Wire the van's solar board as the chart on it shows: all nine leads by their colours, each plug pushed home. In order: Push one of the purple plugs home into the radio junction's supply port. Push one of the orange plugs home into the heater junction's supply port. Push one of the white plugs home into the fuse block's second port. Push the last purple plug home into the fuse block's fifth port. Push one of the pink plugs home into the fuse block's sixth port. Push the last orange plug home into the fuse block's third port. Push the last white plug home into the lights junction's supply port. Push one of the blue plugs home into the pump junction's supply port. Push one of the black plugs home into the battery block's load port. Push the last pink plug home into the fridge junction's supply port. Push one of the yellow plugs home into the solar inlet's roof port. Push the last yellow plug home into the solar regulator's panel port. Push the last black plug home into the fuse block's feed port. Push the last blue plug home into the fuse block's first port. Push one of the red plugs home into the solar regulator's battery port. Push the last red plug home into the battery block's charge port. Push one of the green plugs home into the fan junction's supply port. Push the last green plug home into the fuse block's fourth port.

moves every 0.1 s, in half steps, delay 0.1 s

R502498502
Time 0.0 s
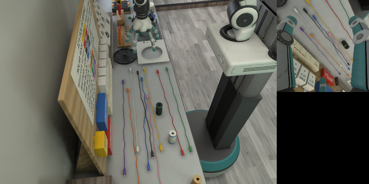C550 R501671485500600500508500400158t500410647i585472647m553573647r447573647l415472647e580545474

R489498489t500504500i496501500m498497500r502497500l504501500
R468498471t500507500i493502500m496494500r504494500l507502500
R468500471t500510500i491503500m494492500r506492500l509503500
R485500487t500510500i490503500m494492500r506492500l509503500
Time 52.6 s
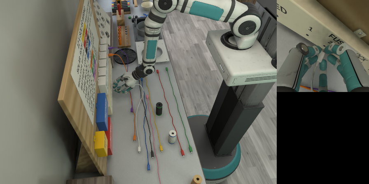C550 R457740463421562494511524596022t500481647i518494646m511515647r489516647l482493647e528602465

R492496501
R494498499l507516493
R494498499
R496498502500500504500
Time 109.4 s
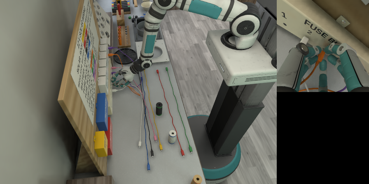C550 R454740476422562493511524596022t500481647i518494646m511515646r489517647l482493647e529603474

R494498499498500518500
R496498500498500526500r497481492
R496498502498500530500r498481492
R496496502498500528500
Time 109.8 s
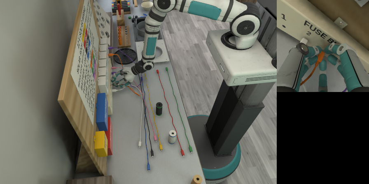C550 R454740476415553493508526596023t500481647i518494646m511515646r488517647l481494647e528608475

R494496501498500520500r499480492l509517493
Rl510517493
R492494499
Rr500480492l511517492
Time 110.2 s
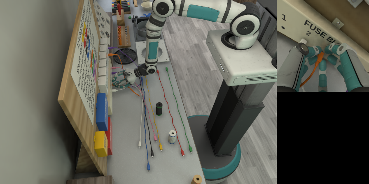C550 R454740476409542492505528596023t500481647i518494646m511515646r487517647l480494647e528614477

hold
Rt500502500i499500501r501489496l507509496
R494496501t500504500i496501501m498497501r501496499l503503499
R496496500t500498500i501499500m501502501r500499499l501501499
R498496500t500493500i505498500m503505500r498501499l497501499
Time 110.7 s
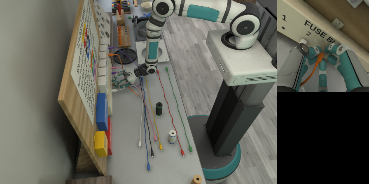C550 R454740476409541492505528596022t500483647i518495647m511515646r488517647l480493647e528614477

R502498500t500490500i509497499m505507499r495504498l494500498
R510500501m504506500r495504499l493500499
R516502501500500502500t500496500r495504499l494500499
R522506502499500506500r498502501
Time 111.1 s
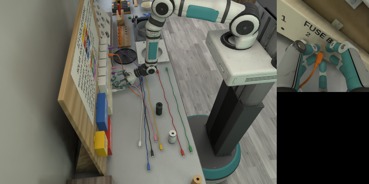C550 R454740476409540492504528596034t500475647i524492646m515520646r485520646l476492646e527614477

R526512502499500506500t500502500i499500501m499499500r501500501l500500501
R522516502499500508500t500506500i495502501m497495500r504497501l505501501
R516514501499500508500t500510500i492503500m495493500r506493500l509502501
R512512501499500506500t500511500i489503500m494491500r507491500l511503500
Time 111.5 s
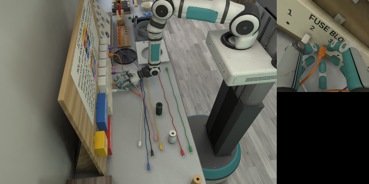C550 R459743476407536492503529596035t500476647i524492647m515520647r484522647l474492646e527619478

R506508501t500505500i494502500r507490500l511503500
R502506500t500505500i494502500m497495500r503495500l505502500
Rt500503500i495502500m497496500r503495500l505502500
R498496500t500504498i494502497m497496497r503496497l504501497
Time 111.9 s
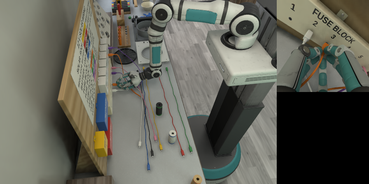C550 R460745476406534492502529596014t500485647i515495647m509512647r491512647l486495647e527622479

R496494502t500502499i498501499m499498499r502498499l502501499
R490494501t500501500l501500500
R486494501t500500501m500500501
R482496498i499500500
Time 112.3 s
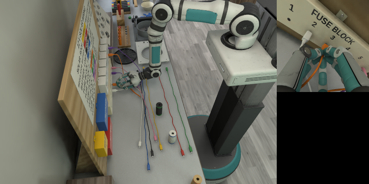C550 R459744476406534492502529596009t500488646i512496646m508510646r492510646l488496646e527622479

R478496498t500502499i496501498m498497498r503497498l504501498
R476496500t500504498i492502496m497494497r505494496l507502496
R476496500i494502497m498494497r504494497l506502497
R482498500r504495497
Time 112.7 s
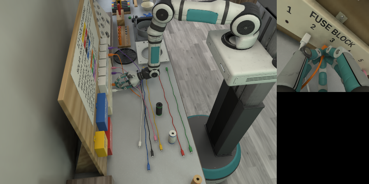C550 R457744476406534492502529596008t500489646i511497646m506511646r492510646l488496646e527622478

R484500501t500504498i493502496m497493496r505494496l507502496
R488500501
R494500501
R498500500t500498499i499500498m500498498r501499498l501500498
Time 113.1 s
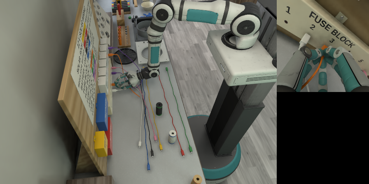C550 R457744476406534492502529596007t500489646i511497646m506510646r493510646l489497646e527622478

R500500500t500488501i510496500m507508500r494508500l490496500
R502500500t500483501i517494501m511514501r490515501l483494501
R506496501t500482501i517494501m512515502r490514501l482494501
R514486501500500496500t500490500m508510501l484495501
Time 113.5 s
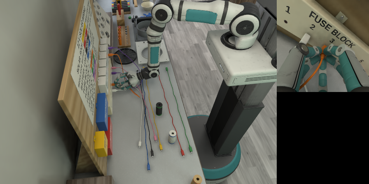C550 R456745476406534492502529596023t500479646i518494646m511516645r489515646l482494645e527622478

R518476502501500492500l488497500
R522462502501500490500m501501500
R524454504501500492500
R516468503500500496500l501500500
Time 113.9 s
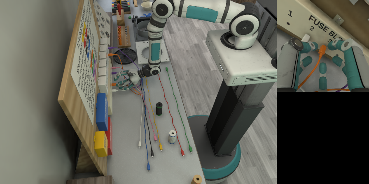C550 R460740476408539492504529596045t500469646i530490646m519525646r482524646l466489646e528614478

Rl504501500
Rl505501500
hold
hold
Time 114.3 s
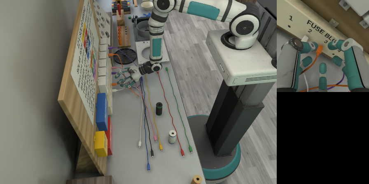C550 R462736477409540492504528596045t500469646i530490646m518525646r482525646l468490646e529609479

hold
R526478498500488498500
R551458494500478496500
R558456481500470496500
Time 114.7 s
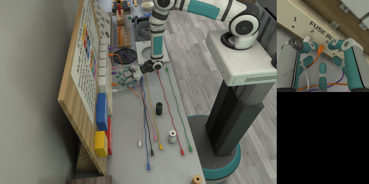C550 R465733476410541487499528596045t500469646i530490646m518525646r482525646l470490646e530607481

R556466458500464494500
R547480438502464494500
R540490425502464494500
R535498415502462494500
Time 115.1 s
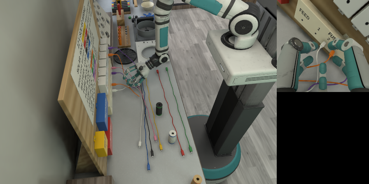C550 R477727465418546466476527593045t500469646i530490646m518525646r482525646l470490646e534598485

R532502410502462494500
R530506408502464494500
R528508408502464494500
R526510408504462494500
